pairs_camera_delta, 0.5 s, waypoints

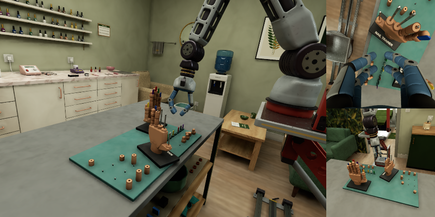R 66 11 747, -21 96 16, -96 -24 17, 17, tips 18 -17 147, 18 16 147, -18 16 146, -18 -16 146. Camera 412, 9 -95 -30

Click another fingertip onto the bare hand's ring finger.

position x=+29 y=+89 z=+66 rotation rx=-2.1 ry=+16.1 rz=+5.9 grip=+1 thumb thumb_x=+0 thumb_y=+1 thumb_z=+0 index index_x=+0 index_y=+1 index_z=+0 middle middle_x=+0 middle_y=-1 middle_z=+0 ring ring_x=+0 ring_y=+0 ring_z=+0
